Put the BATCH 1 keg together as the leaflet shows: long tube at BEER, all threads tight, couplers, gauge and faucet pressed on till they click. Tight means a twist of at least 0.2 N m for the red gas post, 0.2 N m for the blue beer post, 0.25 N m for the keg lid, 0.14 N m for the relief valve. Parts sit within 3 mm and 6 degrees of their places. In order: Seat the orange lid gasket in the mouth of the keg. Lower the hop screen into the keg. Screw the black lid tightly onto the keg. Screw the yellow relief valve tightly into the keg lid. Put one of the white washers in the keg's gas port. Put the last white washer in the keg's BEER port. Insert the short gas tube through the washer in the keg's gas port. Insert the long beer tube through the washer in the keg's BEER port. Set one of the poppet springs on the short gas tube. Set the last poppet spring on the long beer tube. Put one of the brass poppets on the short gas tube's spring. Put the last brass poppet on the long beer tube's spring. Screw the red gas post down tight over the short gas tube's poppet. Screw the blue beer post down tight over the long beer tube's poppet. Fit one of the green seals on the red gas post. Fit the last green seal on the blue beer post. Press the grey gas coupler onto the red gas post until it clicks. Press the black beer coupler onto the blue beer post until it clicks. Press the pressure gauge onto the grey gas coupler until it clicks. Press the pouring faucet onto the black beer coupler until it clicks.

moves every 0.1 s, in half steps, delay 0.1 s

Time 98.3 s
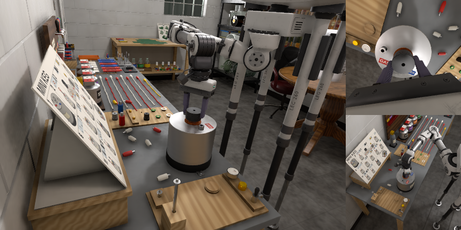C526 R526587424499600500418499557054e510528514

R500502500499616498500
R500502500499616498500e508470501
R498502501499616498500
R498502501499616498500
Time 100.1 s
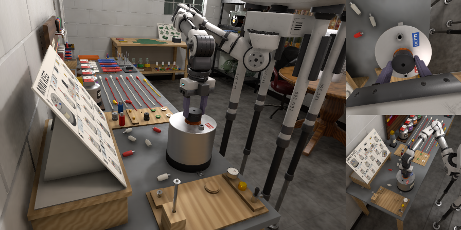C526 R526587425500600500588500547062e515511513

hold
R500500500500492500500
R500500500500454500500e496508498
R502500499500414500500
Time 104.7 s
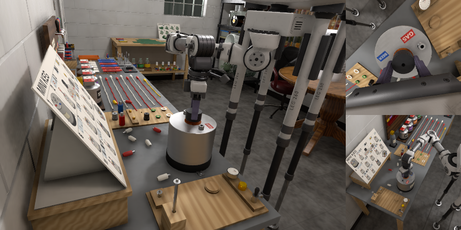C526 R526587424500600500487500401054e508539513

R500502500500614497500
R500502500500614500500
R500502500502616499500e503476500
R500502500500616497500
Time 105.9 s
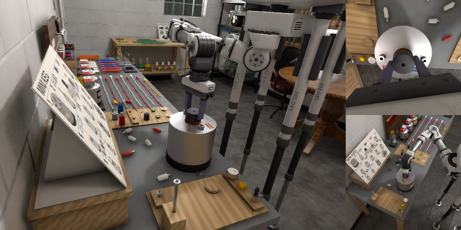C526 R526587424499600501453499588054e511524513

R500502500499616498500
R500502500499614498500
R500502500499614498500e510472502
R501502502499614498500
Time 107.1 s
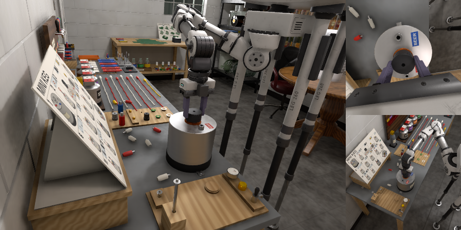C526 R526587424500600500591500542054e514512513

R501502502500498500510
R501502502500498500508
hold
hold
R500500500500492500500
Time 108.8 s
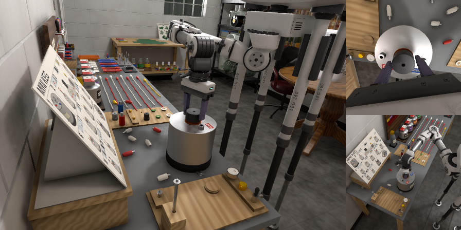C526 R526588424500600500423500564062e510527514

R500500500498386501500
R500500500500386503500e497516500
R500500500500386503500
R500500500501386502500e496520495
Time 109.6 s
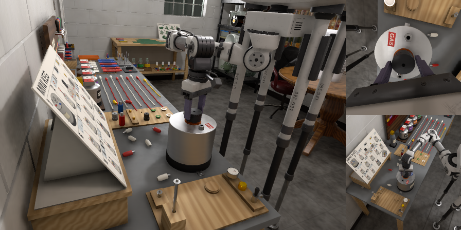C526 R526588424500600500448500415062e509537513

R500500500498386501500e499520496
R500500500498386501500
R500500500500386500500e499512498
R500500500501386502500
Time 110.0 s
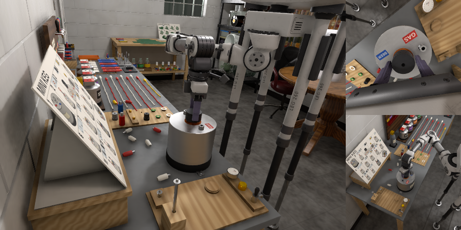C526 R526588424500600500525500403062e508542512

R500500500501386502500e497514497
R500500500498392501500
R500500500500430500500
R500500500500472500500
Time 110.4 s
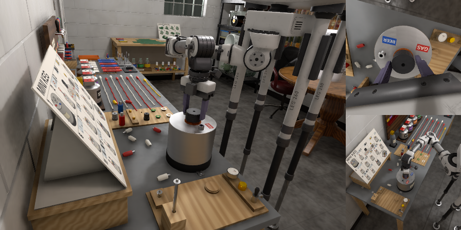C526 R526588424500600500580500439062e508544512

hold
R500500500500500500488
hold
hold
hold
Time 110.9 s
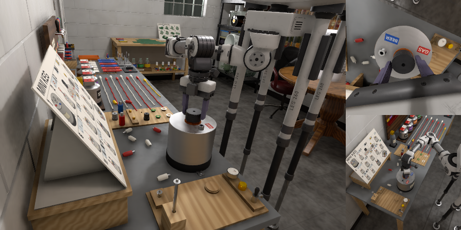C526 R526588424500600500583500444061e508545512

hold
hold
R500500500500508500500e500492503
R500500500500544500500e500490503
R500500500500586500500
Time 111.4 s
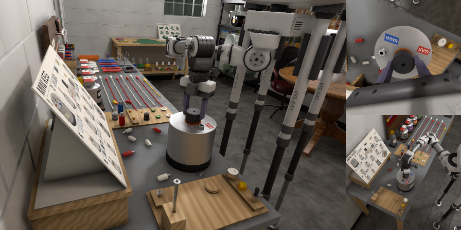C526 R526588424500600500582500442055e508544512

R500500500499610498500e502484506
R500500500499614498500
R500500500499614498500
R500500500499614498500e503482503
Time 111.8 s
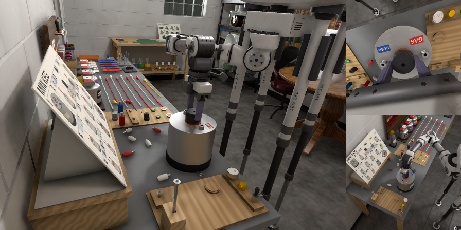C526 R526588424500600500517500401055e508541512

R500500500499614498500
R500500500499614498500
R500500500499614498500e503486503
R500502500499614498500
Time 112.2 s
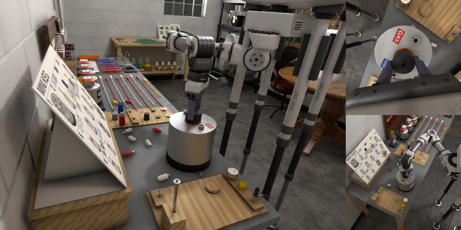C526 R526588424500600500449500414055e509538513

R500502500500616500500e503478503
R500502500500616500500
R500502500500614500500e504474502
R500502500500614500500
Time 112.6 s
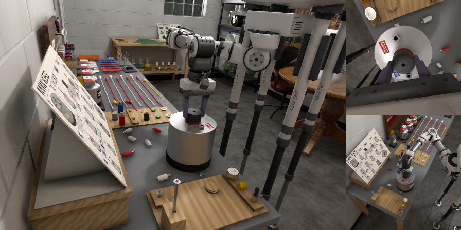C526 R526588424500600500401500487055e509533513

R500502500499614498500
R500502500499614498500e504480502
R500502500500614497500
R500502500500614497500e506472500
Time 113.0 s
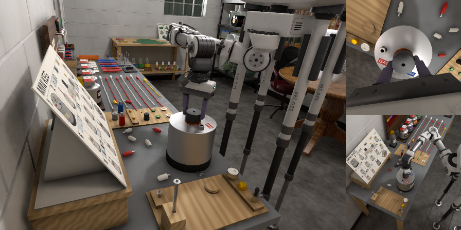C526 R526588424499600500416500554055e510529513

R500502500499614498500
R500502500499614498500
R500502500499616498500e507474502
R500502500499616498500
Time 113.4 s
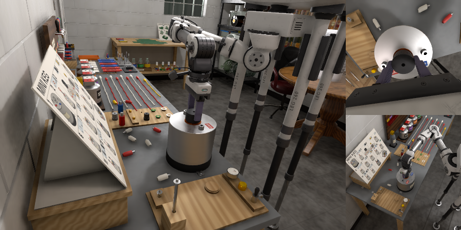C526 R526588424500600500481499598055e511524513

R500502500499614498500e508470501
R500502500499614498500
R501502502500614500500e510468499
R501502502500608500500
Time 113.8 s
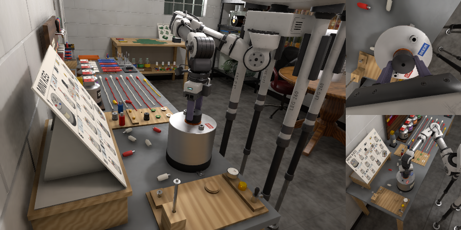C526 R526588424500600500558500581055e512518513

R501502502500570500500
R501502502500528500500
hold
hold
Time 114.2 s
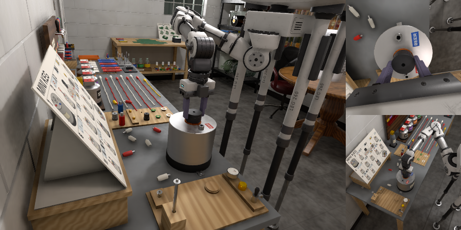C526 R526588424500600500591500542055e514514513

R501502502500498500510
R501502502500498500507
hold
hold
R500500500500492500500
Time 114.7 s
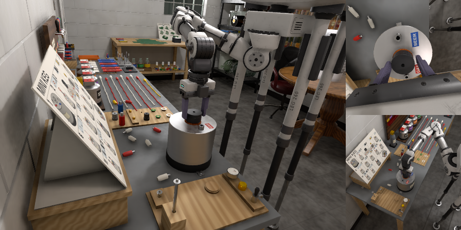C526 R526588424500600500591500543064e514514513

R499500498500458500500e497508503
R499500498500418500500
R500500500498396501500e493528504
R500500500498390501500
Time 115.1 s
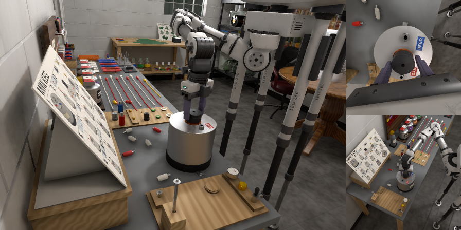C526 R526588424500600500568500573062e513516513

R500498500500390500500
R500500500500390500500e493528501
R500500500500392500500
R500500500500392500500
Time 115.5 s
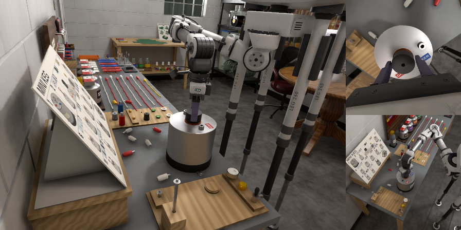C526 R526588424500600500498500600062e511523514

R500500497500390500500e493524498
R499500498500390503500
R500500500500390503500
R501500502500392500500e497520500
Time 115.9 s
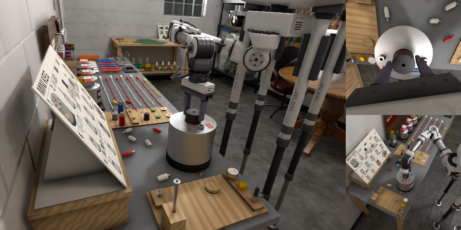C526 R526588424500600500429500570062e510528514

R500500500500392500500
R500500500500392500500
R500500500500390500500e496522498
R499500498501390502500
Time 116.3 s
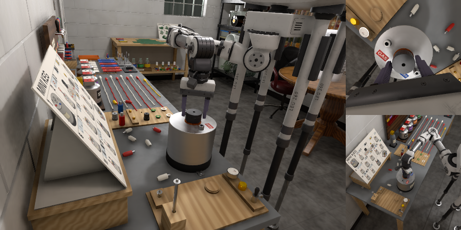C526 R526588424501600500400501491062e509534513

R500500500500390503500e497516497
R502500499498390501500
R498500501500392500500e498518501
R500500500500392500500
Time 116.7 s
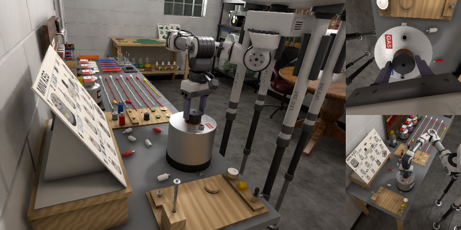C526 R526588424500600500428500431062e509537513

R500500500500392500500e499514498
R500500500500390503500
R500500500500390503500e499512498
R500500500500390500500
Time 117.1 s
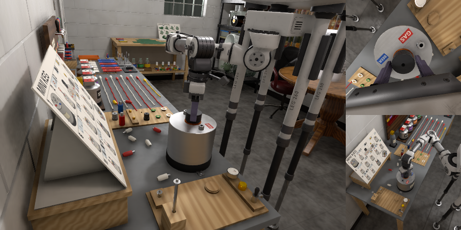C526 R526588424500600500497500400062e508540513

R500500500500392500500e500510500
R500500500500392500500
R500500500500390503500
R499500498500390500500e499510498
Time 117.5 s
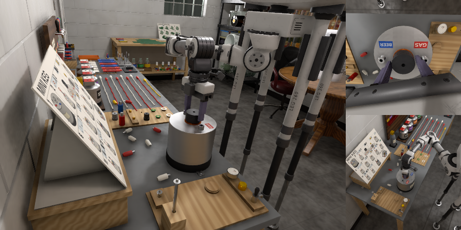C526 R526588424500600500567500426062e508543512

R500500500500392500500
R500500500500398500500
R500500500498434501500
R500500500500472500500
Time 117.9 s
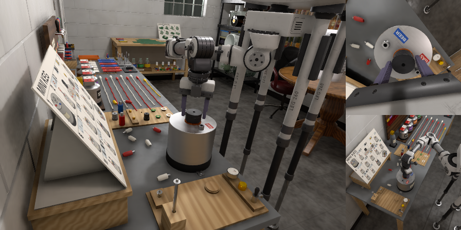C526 R526588424501600500599499489062e508546512

hold
R500500500500500500488
hold
hold
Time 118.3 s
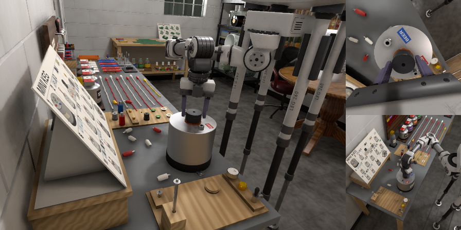C526 R526588424500600500600499495062e508547512

hold
R500500500
hold
R500500500500508500500
R500500500500546500500e500486500
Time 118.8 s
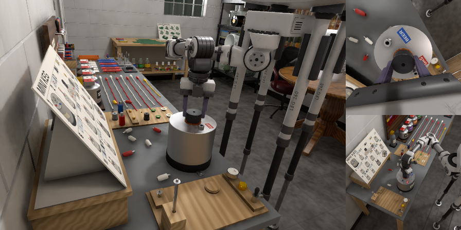C526 R526588424500600500600499494054e508547512

R500500500500586500500
R500500500500610500500
R500500500502614499500e500484503
R500502500502614499500
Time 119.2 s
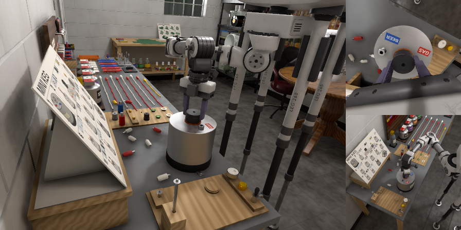C526 R526588424500600500579500439054e508545512

R500502500499614498500
R500502500499614498500e503484503
R500502500499614498500
R502502499499614498500
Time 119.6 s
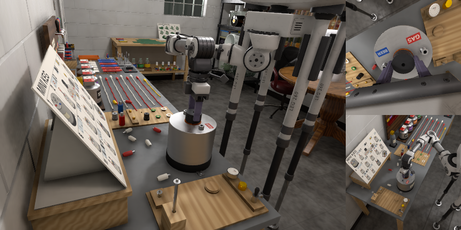C526 R526588424500600500501500400054e508540513

R502502499499614498500e501488504
R502502499499614498500
R502502499499616498500e502480506
R500502500499616498500
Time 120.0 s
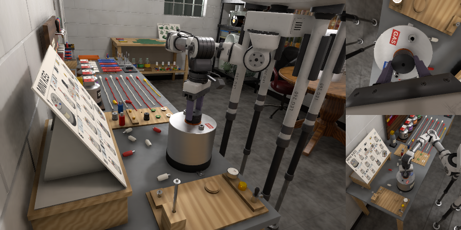C526 R526588424499600500428500430054e509537513

R502502499499614498500
R502502499499614498500e503482503
R502502499499614498500
R502502499499614498500
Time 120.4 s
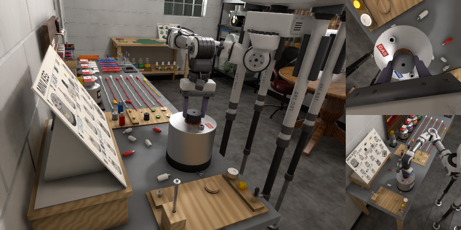C526 R526588424499600501400499493054e509534513

R500502500499614498500e504480505
R500502500499614498500
R500502500499614498500e505478503
R502502499499616498500
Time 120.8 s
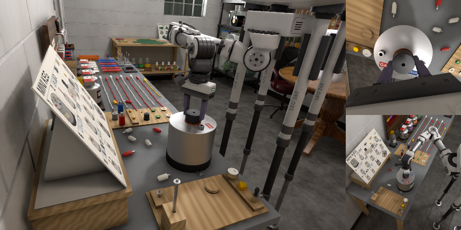C526 R526589424500600501426499567054e510529513

R500502500499616498500e505478503
R500502500499614498500
R500502500497614500500e508472503
R500502500497614500500
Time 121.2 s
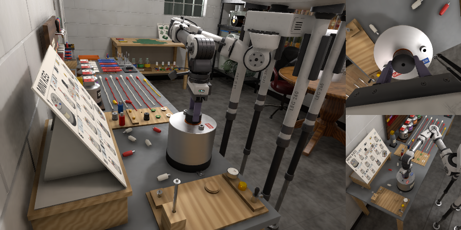C526 R526589424500600501497499600054e511525513

R500502500499608498500
R498502501500576500500
hold
R498500501500510500500
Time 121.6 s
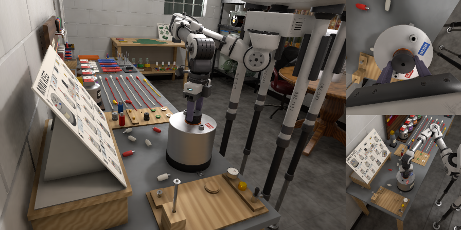C526 R526589424500600500554500584054e512520513

hold
R498500501500502500511
hold
hold
hold
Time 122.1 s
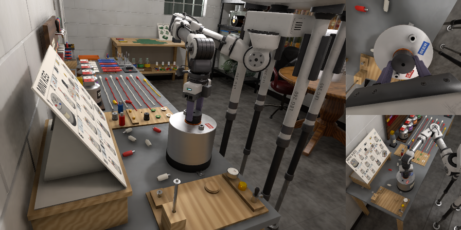C526 R526589424500600500555500583054e512520513

hold
hold
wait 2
R500484500
R500466500e507478502
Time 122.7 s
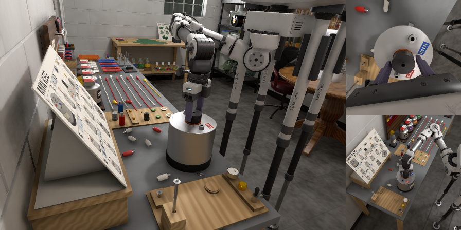C526 R526589424500600500556500583065e512520513

R503456497500496500500
R506458495500490500500
R511468491500478500500
R512478487500468500500
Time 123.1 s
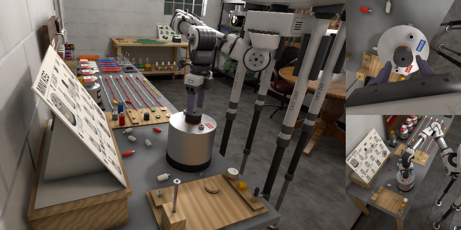C526 R527580424500600500552500586065e513516513

R516484481500462500500
R517490480500460500477
R520494477500460500500
R526498475500460500500e491502465
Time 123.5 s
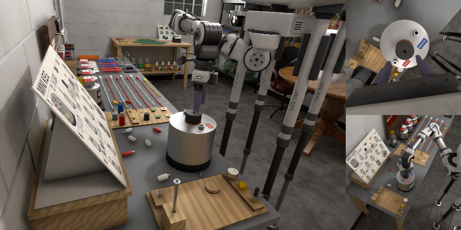C526 R530577420500600500527500596065e511518508

R528502471500462500500
R529506469500462500500
R531510468500462500500
R532512467500460500500
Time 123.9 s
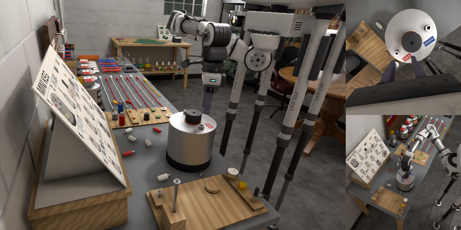C526 R536578414500600500499500600042e509519499

R534516466500460500500
R532520464500462500500
R534524463500462500500e494508447
R534526463500460500500
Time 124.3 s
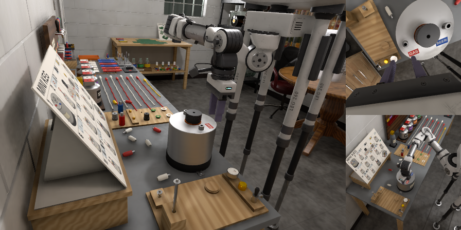C526 R542581407500600500472500596042e507522488

R535526461498460501500
R537530463500462500500
R535534464500462500500
R534538466499460498500
